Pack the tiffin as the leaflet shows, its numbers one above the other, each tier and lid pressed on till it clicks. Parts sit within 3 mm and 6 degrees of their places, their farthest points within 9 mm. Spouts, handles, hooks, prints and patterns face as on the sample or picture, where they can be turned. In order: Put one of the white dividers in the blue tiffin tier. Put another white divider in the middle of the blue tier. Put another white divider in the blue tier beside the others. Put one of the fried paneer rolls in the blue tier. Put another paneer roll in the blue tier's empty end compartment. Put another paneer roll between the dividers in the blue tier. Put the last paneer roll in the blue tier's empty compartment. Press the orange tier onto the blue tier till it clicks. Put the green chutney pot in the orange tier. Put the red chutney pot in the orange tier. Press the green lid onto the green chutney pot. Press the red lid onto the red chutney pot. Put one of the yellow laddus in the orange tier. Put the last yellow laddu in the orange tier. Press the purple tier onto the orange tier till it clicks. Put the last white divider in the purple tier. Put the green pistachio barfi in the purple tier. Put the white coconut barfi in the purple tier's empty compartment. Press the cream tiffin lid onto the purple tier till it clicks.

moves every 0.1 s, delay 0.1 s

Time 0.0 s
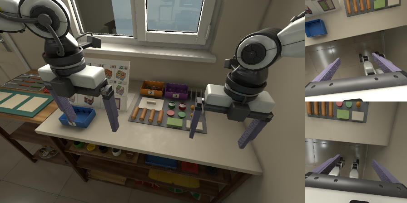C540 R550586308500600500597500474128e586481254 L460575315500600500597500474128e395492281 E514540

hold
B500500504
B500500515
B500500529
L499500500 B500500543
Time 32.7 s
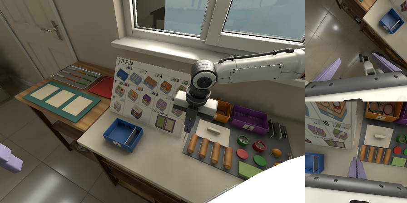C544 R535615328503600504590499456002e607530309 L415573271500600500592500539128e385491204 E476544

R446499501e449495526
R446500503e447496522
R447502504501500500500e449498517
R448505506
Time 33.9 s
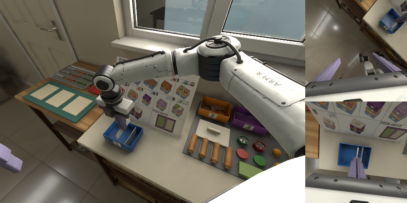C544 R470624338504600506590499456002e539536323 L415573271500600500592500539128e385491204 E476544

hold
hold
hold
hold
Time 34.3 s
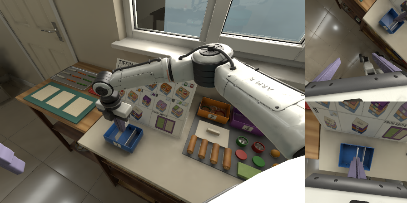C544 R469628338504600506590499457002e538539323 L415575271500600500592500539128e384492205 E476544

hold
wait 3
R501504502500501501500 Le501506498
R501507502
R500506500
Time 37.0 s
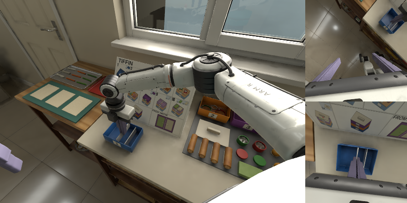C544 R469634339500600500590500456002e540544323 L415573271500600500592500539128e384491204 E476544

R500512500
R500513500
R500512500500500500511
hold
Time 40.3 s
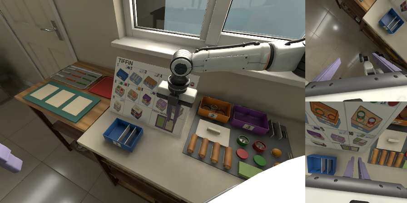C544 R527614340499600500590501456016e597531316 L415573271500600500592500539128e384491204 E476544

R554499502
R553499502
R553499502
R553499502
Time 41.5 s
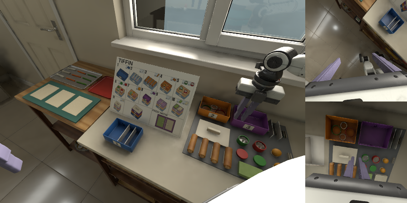C544 R602612341499600500589500455016e633538272 L415573271500600500592500539128e384491204 E476544

R553506502
R553509502
R552511502
R552513502
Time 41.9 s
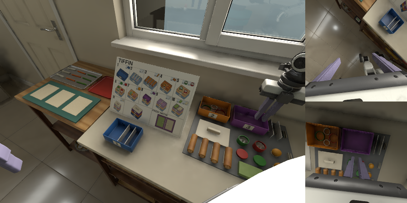C544 R625616342499600499589501455016e634538268 L415573271500600500592500539128e384491204 E476544

R551515501
R550516502e497502507
R547516502
R533517502
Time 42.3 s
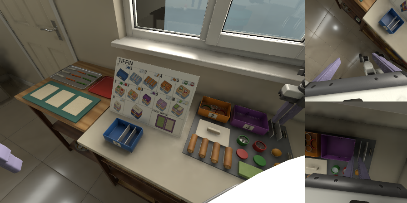C544 R645622342499600499589500455016e634538270 L415573271500600500592500539128e384491204 E476544

R518518501
R507512501
hold
hold
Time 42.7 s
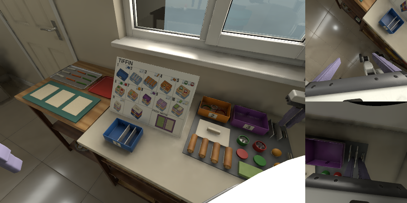C544 R655628342500600500589500455016e632538275 L415573271500600500592500539128e384491204 E476544

hold
R500508499
R500517499
R500519499
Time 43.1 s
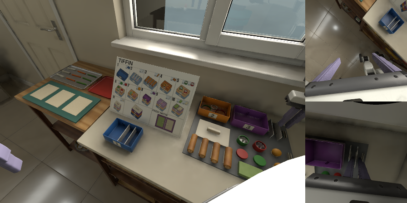C544 R655630342500600500589500455016e632538275 L415573271500600500592500539128e384491204 E476544

R500516500
R500513500
R500510500
R500506500
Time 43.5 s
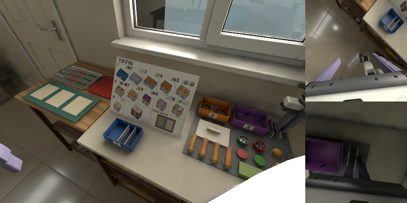C544 R655638342500600500589500455016e630538279 L415573271500600500592500539128e384491204 E476544

hold
hold
R500500500500501500484
hold
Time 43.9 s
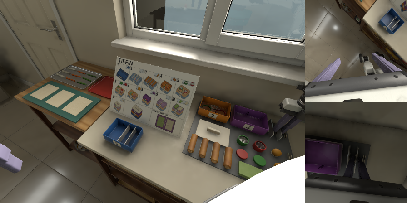C544 R655639342500600500589500455016e630538279 L415573271500600500592500539128e384491204 E476544

hold
hold
hold
hold
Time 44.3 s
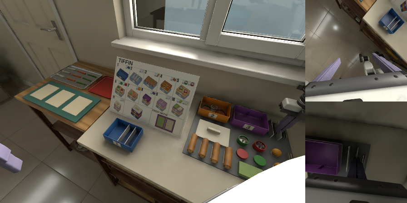C544 R655639342500600500589500454002e630538280 L415573271500600500592500539128e384491204 E476544

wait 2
R500492500
R499483499
R494475493
R487470487
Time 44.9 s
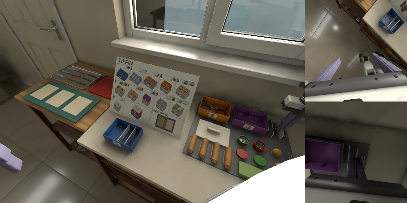C544 R655634341500600500589500455002e631538277 L415573271500600500592500539128e384491204 E476544

R480465484501500500500
R474463482
R465469484
R456478488
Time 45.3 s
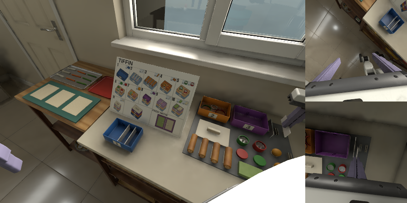C544 R643617334501600502589500454002e636538259 L415573271500600500592500539128e384491205 E476544

R451487493499499500500
R448494497
R446498499500500501500e499500507
R446499499e498503511
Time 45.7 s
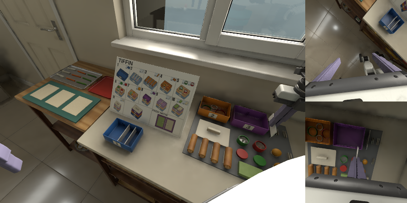C544 R623613332502600501589499455002e636537257 L415573271500600500592500539128e384491204 E476544

R447499499
R448499500
R447499500
R447498499501500501500
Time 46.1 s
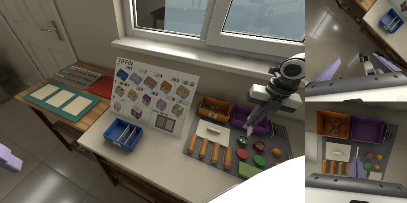C544 R600612332502600502589499455002e635537264 L415573271500600500592500539128e384491204 E476544

R448498499
R448498499500500500500
R448499500
R448499500
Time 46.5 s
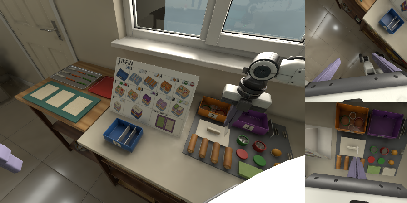C544 R576612332502600503589499455002e631536278 L415573271500600500592500539128e384491204 E476544

R448498499
R448498499501500501500e473495538 Le500500499
R448498500
R448498500
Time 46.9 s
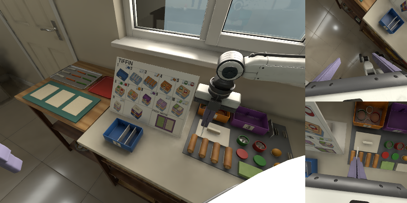C544 R550610332502600504589500455002e617534300 L415573271500600500592500539128e384491204 E476544

R448499499500499500500
R448498500
R448498500501500500500
R448498500e455497525
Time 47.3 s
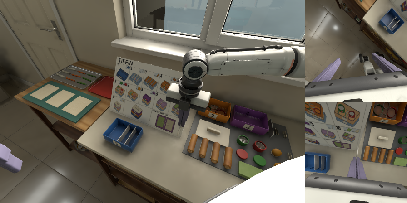C544 R526610332503600504589499455002e598533315 L415573271500600500592500539128e384491204 E476544

R448499501e454496521
R449500501e453499517
R449503503501500501500e452500513
R449506505
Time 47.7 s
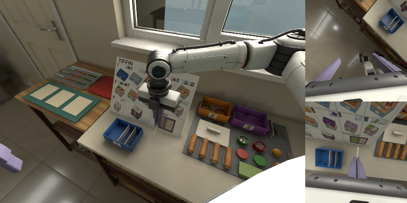C544 R506610333503600504589499455002e581532322 L415573271500600500592500539128e384491204 E476544

R449509508
R450511510
R451513511501499500500
R452515512
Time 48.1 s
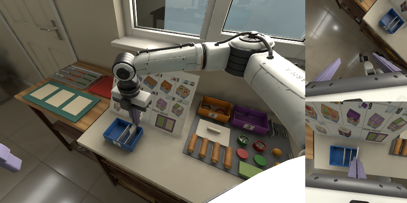C544 R484614337503600504589499455002e558534326 L415573271500600500592500539128e385491204 E476544

R453516512502500501500
R456516512e453510488
R469518509e466509488
R484518506
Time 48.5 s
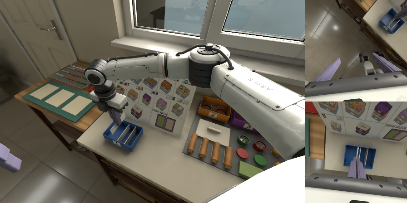C544 R464621341504600505589499455002e535539322 L415573271500600500592500539128e385491204 E476544

R495512504
R500505502
R500500501
hold
hold
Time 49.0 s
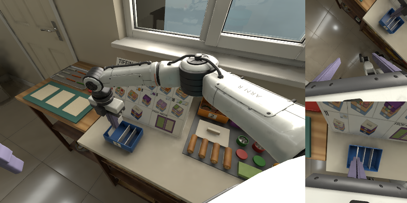C544 R461627343503600506590500455002e530544320 L415574271500600500592500539128e384491205 E476544

R500504500500499500500
R500507500
R500507499
R499504498
R499504499
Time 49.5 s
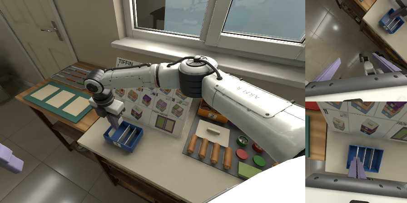C544 R461629342503600506590500456002e530545319 L415574271500600500592500539128e384491205 E476544

R500505500
R501508501497500501500
R501509502494500503500
R501506502495500503500
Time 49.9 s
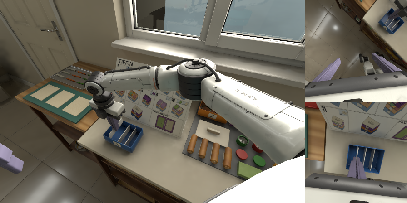C544 R461632343502600503590500456002e530548319 L415574271500600500592500539128e384491205 E476544

R501503501
hold
hold
R500502500
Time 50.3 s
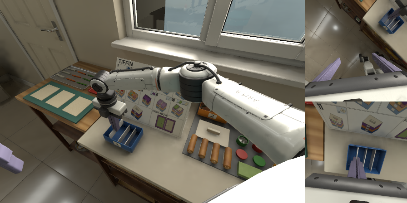C544 R461632343499600500590501456002e531548319 L415574271500600500592500539128e384491205 E476544

R500503500
R500507500
R501509500
R501507500
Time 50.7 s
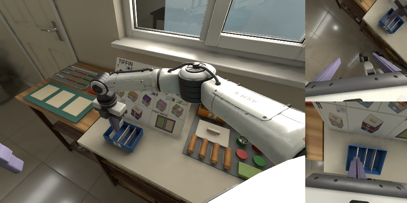C544 R461635343500600500590500456002e530549319 L415574271500600500592500539128e384491205 E476544

hold
hold
hold
R500507500
R500512500
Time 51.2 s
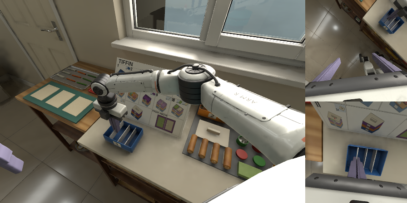C544 R461635343500600500590500456002e530550319 L415574271500600500592500539128e384491205 E476544

R500513500
R500511500500500500511
R500507500
hold
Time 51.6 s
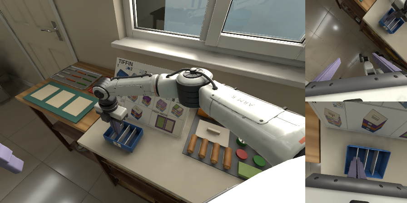C544 R461640343500600500590500456002e529552318 L415574271500600500592500539128e384491205 E476544

hold
hold
R500500500
hold
hold
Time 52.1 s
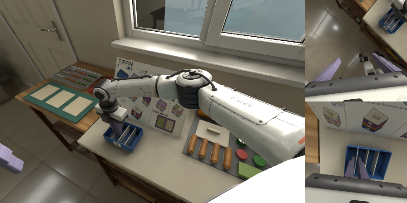C544 R461641343500600500590500456013e529553318 L415574271500600500592500539128e384491205 E476544

R500490500
R503479500499500500500
R514473498498500500500e520482512
R527473495496500501500
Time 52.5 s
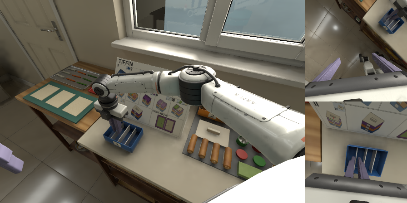C544 R464632342499600499590500456013e534548320 L415574271500600500592500539128e384491204 E476544

R540476492495500502500
R547480491494500503524
R550485490493500503500
R551489490493500502500
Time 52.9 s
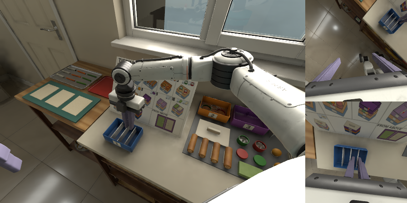C544 R483623338495599491590501456014e558543325 L415573271500600500592500539128e384491204 E476544

R551492489493501502500e554495497
R552495489493501502500e552495493
R552497490493500502500
R552499490493500502500
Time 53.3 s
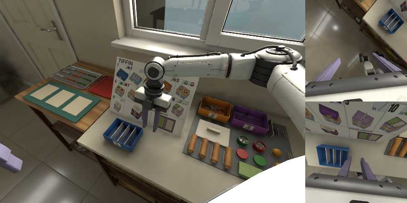C544 R503620334491598483590501455037e577541323 L415573271500600500592500539128e384491204 E476544

R552499490493500502500
R552499490493500502500
R552499490494500502500
R551499490494500503500
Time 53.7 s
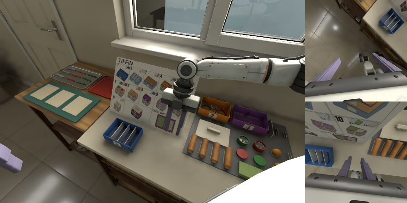C544 R529620329486595473589500455037e603541312 L415573271500600500592500539128e384491204 E476544

R551501490494500503500
R551503490494500502500
R551506490493500502500
R551509491493500502500
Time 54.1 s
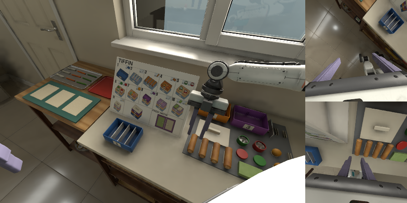C544 R552621324482592464589500455037e618540299 L415573271500600500592500539128e384491204 E476544

R549511491494500502500
R545513491495500502500
R532517494496500501500
R518519497
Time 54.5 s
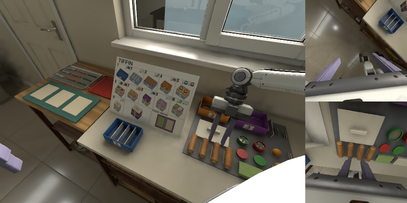C544 R571627320478588457589500455037e624540291 L415573271500600500592500539128e384491204 E476544

R507512499
hold
R500500500500500500500
hold
hold
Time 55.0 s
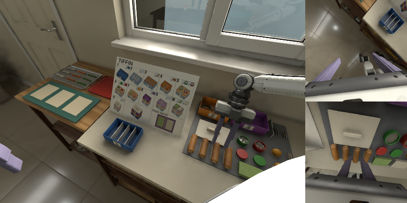C544 R573630320478587457589500455037e624540291 L415573271500600500592500539128e384491204 E476544

R499509500
R499517500
R500518500
R500516500500500500492
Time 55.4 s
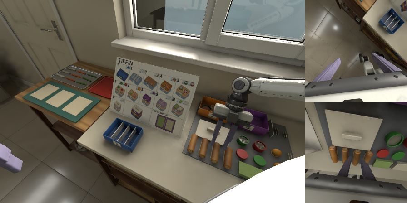C544 R572636320478587457589500455037e622542292 L415573271500600500592500539128e384491204 E476544

R500514500
R500510500
R501505500
R500502500
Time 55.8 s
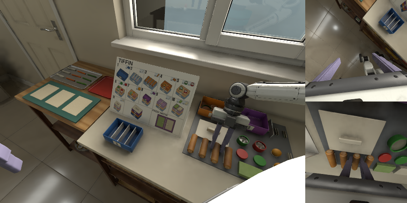C544 R573640319478587456589500455029e621543294 L415573271500600500592500539128e384491204 E476544

hold
hold
hold
R500500500
hold
hold
R500500500500500500497
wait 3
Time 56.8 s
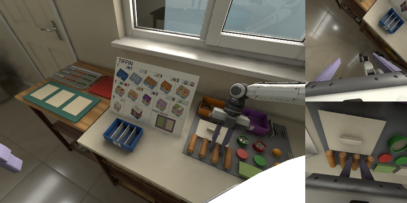C544 R573640320478587457589500455027e621543294 L415573271500600500592500539128e384491204 E476544

hold
hold
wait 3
R500496500
R500491500
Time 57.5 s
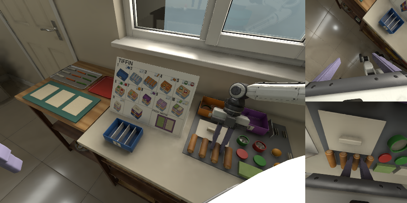C544 R573640319478587456589500455026e621543294 L415573271500600500592500539128e384491204 E476544

R497482501501500499500
R495474501502501497500
R492470502503501496500
R488469503503501495500
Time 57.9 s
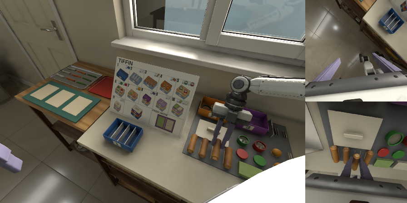C544 R571631320481589459589498454026e623541292 L415573271500600500592500539128e384491204 E476544

R481473504503501495500e497495506
R474479504503500495500e491497513
R469485505503500495500e487498518
R467490505503501495500
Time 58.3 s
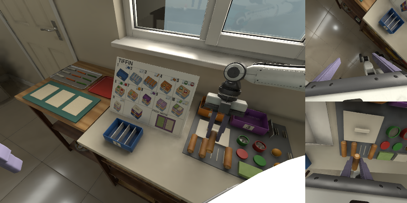C544 R560619322489593465588493453026e620539296 L415573271500600500592500539128e384491204 E476544

R466493505503501495500
R466495505503501496500
R466495506503501496500
R466496506503500496500
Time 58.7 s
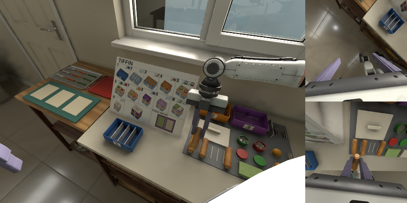C544 R546617324494595469587489452026e613539304 L415573271500600500592500539128e384491204 E476544

R465496506503500496500
R465496505503501496500
R466495505503501496500
R466495506503501496500e464495519
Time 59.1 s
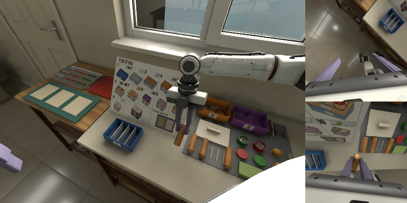C544 R529615328502596473585485450026e596540316 L415573271500600500592500539128e384491204 E476544

R466495506503501495500e463494517
R466496506503501495500
R466496505503500496500
R466496505504500496500
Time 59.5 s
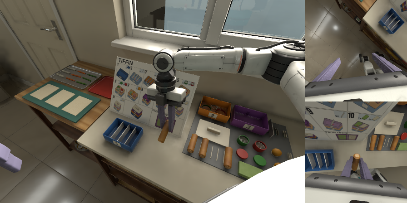C544 R516613330508597477583480449026e583538322 L415573271500600500592500539128e385491204 E476544

R466497506504501496500
R465499506503501496500
R466501506503501495500
R466503505503500495500
